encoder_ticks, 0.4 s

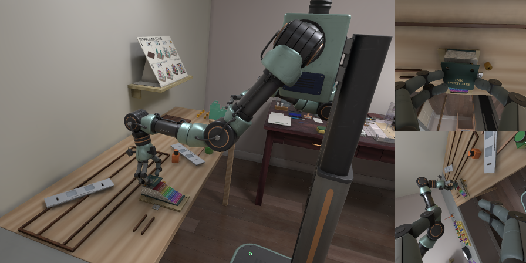R joints -29 13 139 60 -72 130, 332 -74 251, 35 79 -50, -30 -41 -86, 67, tips 0 -43 142, 12 41 143, -12 41 143. L joints 25 9 67 6 -108 92, 486 310 68, -28 1 -96, 9 -100 -3, 47, tips 0 33 131, 12 -35 132, -12 -28 130. Torso joints 833. Base. Camera -8 975 615, 40 -83 -39, -89 -45 5
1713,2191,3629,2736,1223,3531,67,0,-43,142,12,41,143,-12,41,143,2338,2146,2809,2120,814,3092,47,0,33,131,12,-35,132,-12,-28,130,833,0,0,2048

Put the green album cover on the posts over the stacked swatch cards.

1713,2191,3629,2736,1223,3531,67,0,-43,141,12,41,143,-12,41,143,2338,2146,2804,2118,820,3091,33,0,29,129,12,-28,130,-12,-29,130,833,0,0,2048
